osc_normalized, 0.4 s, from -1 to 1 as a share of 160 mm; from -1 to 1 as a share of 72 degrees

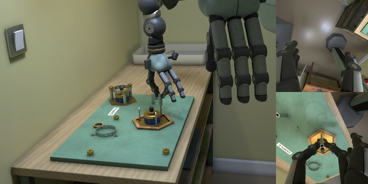R 383 -314 112, -4 2 -100, -63 77 4, 8, tips 0 -14 145, 23 82 143, 0 11 147, -23 82 143. L 379 411 382, 0 0 -100, 0 -100 0, 126, tips 0 76 145, 23 -74 147, 0 -74 147, -23 -74 147. Base. Camera 543 924 540, -6 -95 -32, -99 9 -6

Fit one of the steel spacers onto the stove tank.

[-0.003, 0.002, -0.173, 0.000, 0.000, 0.000, 1.00, 0.000, 0.000, 0.000, 0.000, 0.000, 0.000, 0.000, 0.000, 0.000, 0.000, 0.000, 0.000, 0.000, 0.000, 0.000, 0.000, 0.000, 0.000, -1.00, 0.000, 0.000, 0.000, 0.000, 0.000, 0.000, 0.000, 0.000, 0.000, 0.000, 0.000, 0.000, 0.000, 0.000, 0.000]
